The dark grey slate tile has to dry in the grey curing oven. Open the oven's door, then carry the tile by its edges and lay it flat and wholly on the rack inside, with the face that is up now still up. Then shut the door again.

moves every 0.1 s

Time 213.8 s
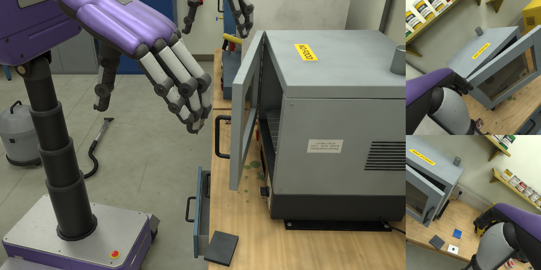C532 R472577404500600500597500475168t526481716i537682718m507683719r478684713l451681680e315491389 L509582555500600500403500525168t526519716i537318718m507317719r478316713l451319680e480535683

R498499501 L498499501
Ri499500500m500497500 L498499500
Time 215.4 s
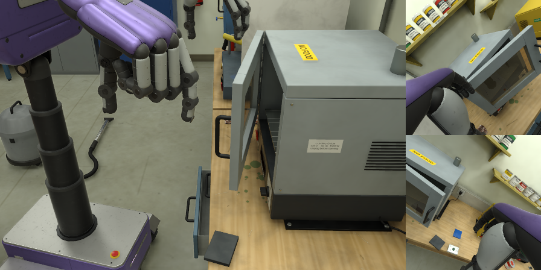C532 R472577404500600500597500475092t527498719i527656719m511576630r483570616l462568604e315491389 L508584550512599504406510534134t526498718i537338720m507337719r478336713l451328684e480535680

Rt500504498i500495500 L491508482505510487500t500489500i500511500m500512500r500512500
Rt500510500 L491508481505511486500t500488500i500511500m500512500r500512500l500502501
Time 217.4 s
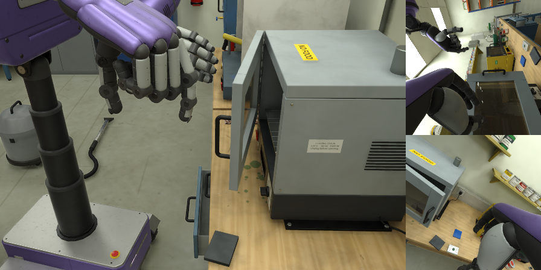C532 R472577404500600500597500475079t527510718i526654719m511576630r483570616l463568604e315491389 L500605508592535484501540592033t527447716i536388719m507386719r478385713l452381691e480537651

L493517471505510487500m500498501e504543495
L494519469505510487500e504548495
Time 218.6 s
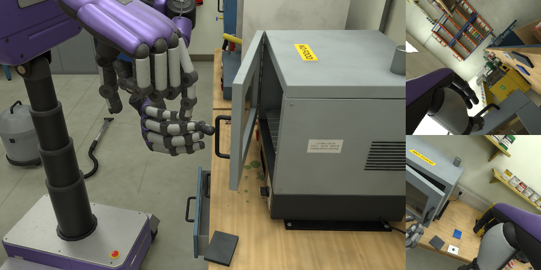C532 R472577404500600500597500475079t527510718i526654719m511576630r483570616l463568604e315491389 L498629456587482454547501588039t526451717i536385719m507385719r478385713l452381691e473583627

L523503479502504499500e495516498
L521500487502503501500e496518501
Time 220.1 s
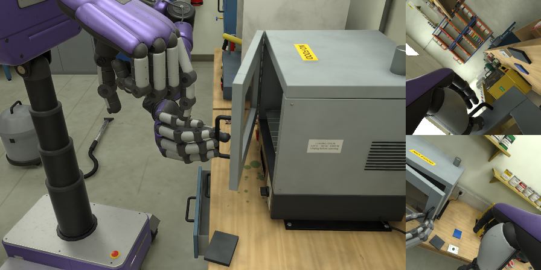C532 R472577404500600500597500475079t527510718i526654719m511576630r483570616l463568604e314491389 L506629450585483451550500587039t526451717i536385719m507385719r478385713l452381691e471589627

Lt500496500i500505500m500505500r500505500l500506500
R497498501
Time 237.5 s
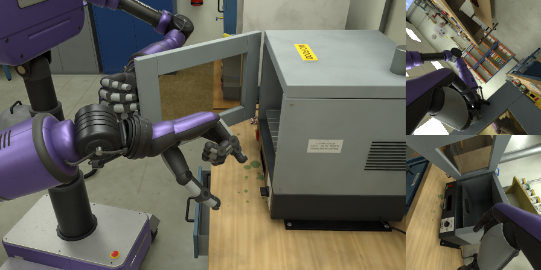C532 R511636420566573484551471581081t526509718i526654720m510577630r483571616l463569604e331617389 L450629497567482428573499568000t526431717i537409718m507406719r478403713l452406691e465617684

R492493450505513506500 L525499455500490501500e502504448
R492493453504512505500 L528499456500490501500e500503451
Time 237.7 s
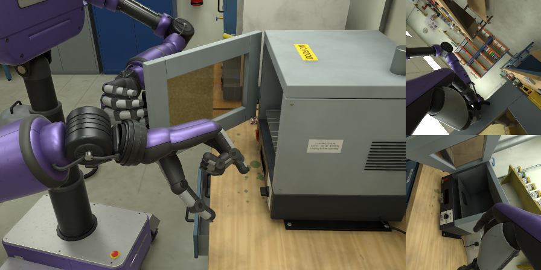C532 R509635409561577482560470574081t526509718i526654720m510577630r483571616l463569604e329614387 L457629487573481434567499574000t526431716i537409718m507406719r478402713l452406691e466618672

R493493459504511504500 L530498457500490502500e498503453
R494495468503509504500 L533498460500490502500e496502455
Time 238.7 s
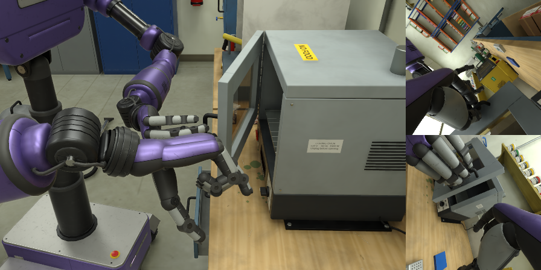C532 R507633393553582479572470563081t526509718i526654720m510577630r483571616l463569604e328610384 L503629452595481475526499597000t526431716i536409718m507406719r478402713l452406691e454621622

L547498482499490501500e486491461
L544498486500491501500e487488463
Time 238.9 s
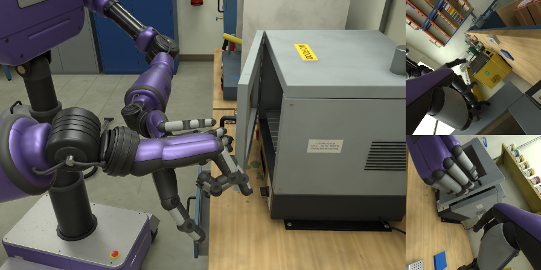C532 R507633393553582479572470563081t526509718i526654720m510577630r483571616l463569604e328610384 L514629449597481484516500599000t526431716i536410718m507406719r478402713l452407691e450620613

L539498490500492502500e487487467
L530498494499494502500e489488473
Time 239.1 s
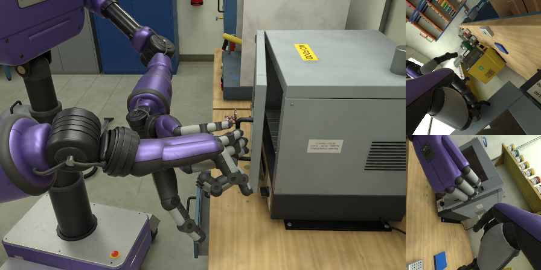C532 R507633393553582479572470563081t526509718i526654720m510577630r483571616l463569604e328610384 L523629446598481492508499600000t526431716i536409718m507406719r478402713l452407691e447617605

R498498501 L523498497499496501500
L518498499500498501500
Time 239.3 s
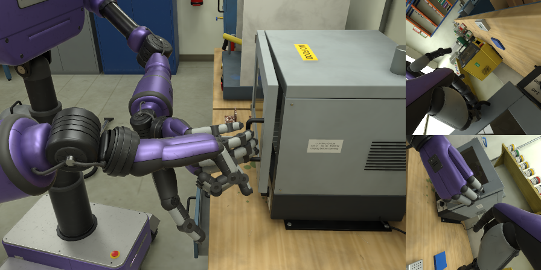C532 R507633393553582479572470563081t526509718i526654720m510577630r483571616l463569604e328610384 L529629445598481497503500600000t526430716i536409718m507406719r478402713l452407691e445616600

L514498500500498501500
L506498501i499512495m501508496
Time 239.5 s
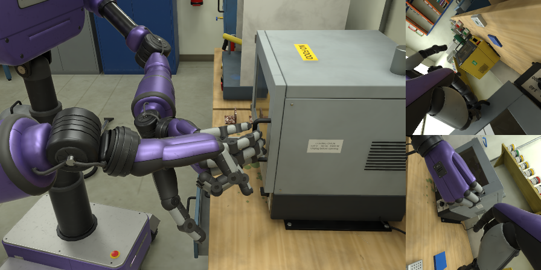C532 R507633393553582479572470563081t526509718i526654720m510577630r483571616l463569604e328610384 L533629445598482499500499600000t526428716i536410718m507409718r478402713l452407691e443614598

Li499510496m501504498l500501500
Lt503479493m500503499
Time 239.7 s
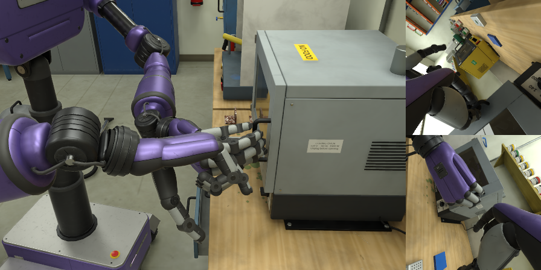C532 R507633393553582479572470563081t526509718i526654720m510577630r483571616l463569604e328610384 L533629445598482499501499600000t526428716i536410718m507409717r478402713l452407691e444614598

hold
L499498501t503480493i499509496m500502499
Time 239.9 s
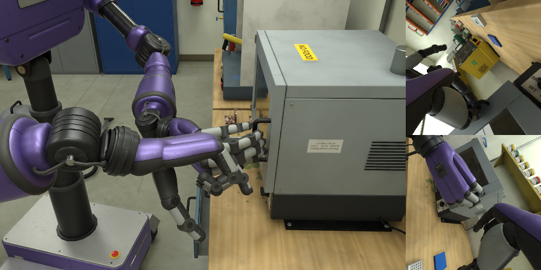C532 R507633393553582479572470563081t526509718i526654720m510577630r483571616l463569604e328610384 L533629445598482498501499600000t526428716i536410718m507409718r478402713l452408691e444614598

L498498501t501491497i500505498m500501499r500502499
L496498501498501500500t500501500i500501500m501500500r500499500
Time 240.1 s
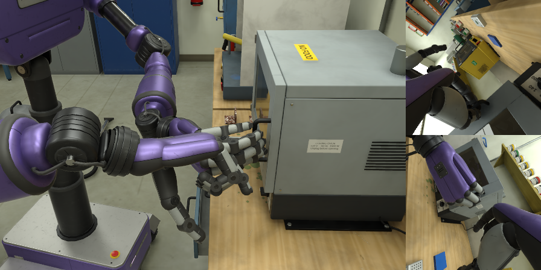C532 R507633393553582479572470563081t526509718i526654720m510577630r483571616l463569604e328610384 L533629445598482498501499600000t526428716i536409718m507409718r478402713l452408691e444614599

L494498501t500502500i500499500m500498500r500499500l500498500
L492498502499501500500t500503500i500498500m500497500r500498500l500496500
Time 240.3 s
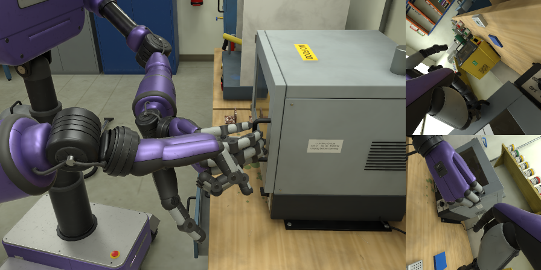C532 R507633393553582479572470563081t526509718i526654720m510577630r483571616l463569604e328610384 L533629445598482498502500600000t526430716i536408719m507408718r478400713l452407691e444615599

L492497501t500503500i500496500m500497500r500497500l500495500
Lt501510500i500492499m500492500r501495499l500487500
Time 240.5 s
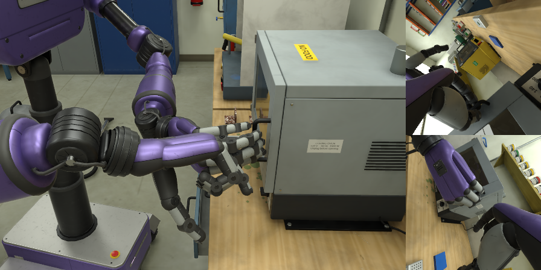C532 R507633393553582479572470563081t526509718i526654720m510577630r483571616l463569604e328610384 L532629446598483497503500600000t526431716i537406719m507404719r478398713l452404691e445615600

L495498500t501519501i500481500m500486499r501490499l501485500
Lt500522501i500475501m500476499r500487499l500478500
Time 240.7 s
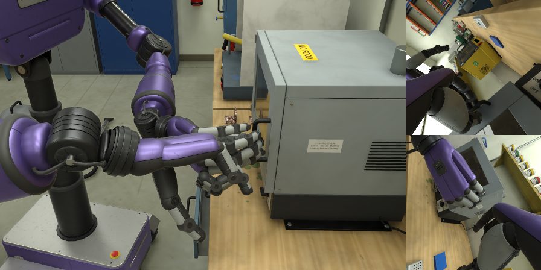C532 R507633393553582479572470563081t526509718i526654720m510577630r483571616l463569604e328610384 L531629445598483497503500600017t526441717i537397718m507397718r479393713l453394691e445615600

Lt500515501i500483501m500481500r499486500l500483500
Lm500491501l499488500
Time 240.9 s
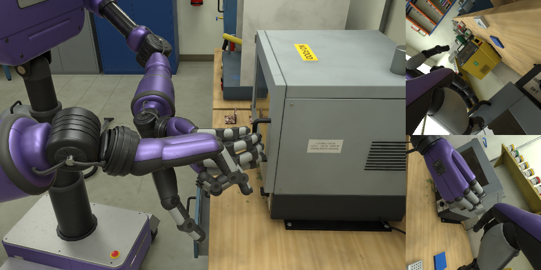C532 R507633393553582479572470563081t526509718i526654720m510577630r483571616l463569604e328610384 L531629445598483497503500600047t526454717i537381719m507380718r478383712l453380692e445615600

hold
L498498501500501500500
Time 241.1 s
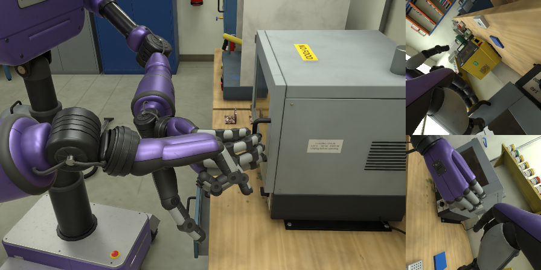C532 R507633393553582479572470563081t526509718i526654720m510577630r483571616l463569604e328610384 L531629445598482497503500600049t526456717i537380719m507379719r478379713l452376692e445615600

L495498501m500501500
L490499502
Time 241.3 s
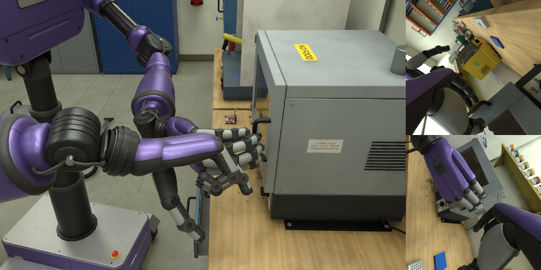C532 R507633393553582479572470563081t526509718i526654720m510577630r483571616l463569604e328610384 L530629445598483496504500600050t526456717i537380719m507380719r478379713l452375692e445615601

L480499501
L472499501
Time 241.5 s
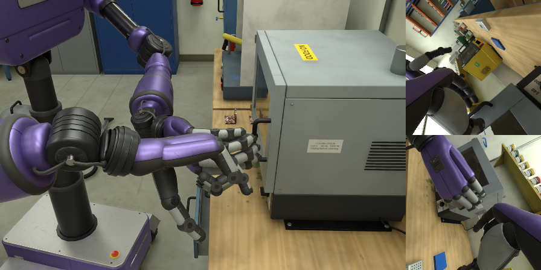C532 R507633393553582479572470563081t526509718i526654720m510577630r483571616l463569604e328610384 L527629446598483496504500600049t526456717i537380719m507380719r478379713l452375692e445617602

L467498502e492505495
L467499502e492505494
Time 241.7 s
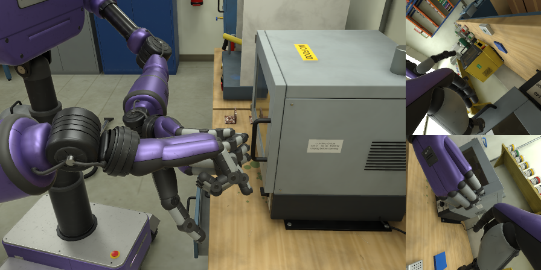C532 R507633393553582479572470563081t526509718i526654720m510577630r483571616l463569604e328610384 L520629446598483495505500600049t526456717i537380719m507380719r478379713l452375692e444618603

L472498502
L480499501
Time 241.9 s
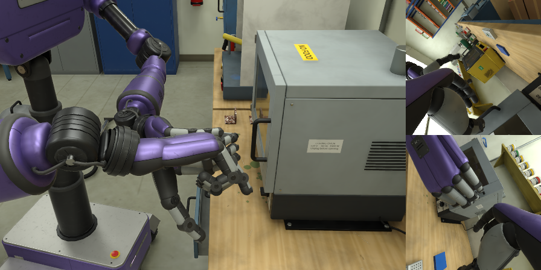C532 R507633393553582479572470563081t526509718i526654720m510577630r483571616l463569604e328610384 L514629446598483495505500600049t526456717i537380719m507380719r478379713l452375692e443620603

L488498500
hold
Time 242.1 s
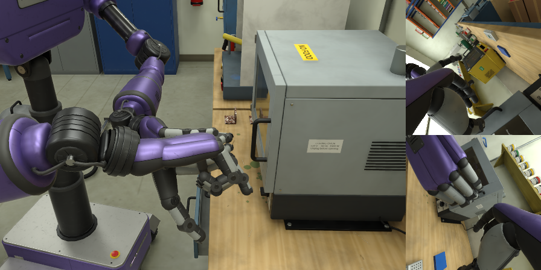C532 R507633393553582479572470563081t526509718i526654720m510577630r483571616l463569604e328610384 L511629446598483496504500600049t526456717i537380719m507380719r478379713l452375692e442621602

hold
hold
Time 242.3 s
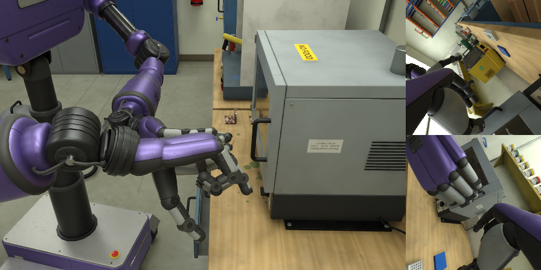C532 R507633393553582479572470563081t526509718i526654720m510577630r483571616l463569604e328610384 L511629446598483496504500600049t526456717i537380719m507380719r478379713l452375692e442621602

L499499501
hold
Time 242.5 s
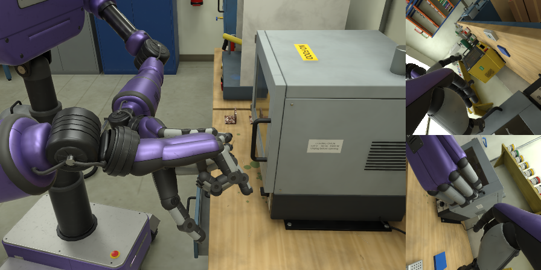C532 R507633393553582479572470563081t526509718i526654720m510577630r483571616l463569604e328610384 L511629446598483496504500600049t526456717i537380719m507380719r478379713l452375692e442621602

hold
hold
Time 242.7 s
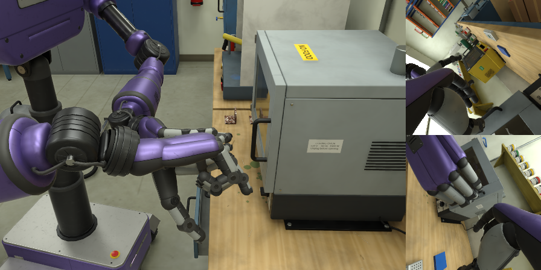C532 R507633393553582479572470563081t526509718i526654720m510577630r483571616l463569604e328610384 L511629446598483496504500600049t526456717i537380719m507380719r478379713l452375692e442621602

hold
hold
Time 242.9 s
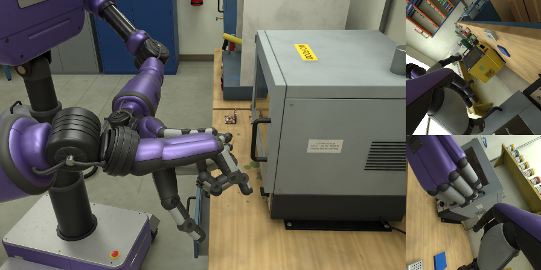C532 R507633393553582479572470563081t526509718i526654720m510577630r483571616l463569604e328610384 L511629446598483496504500600049t526456717i537380719m507380719r478379713l452375692e442621602

done
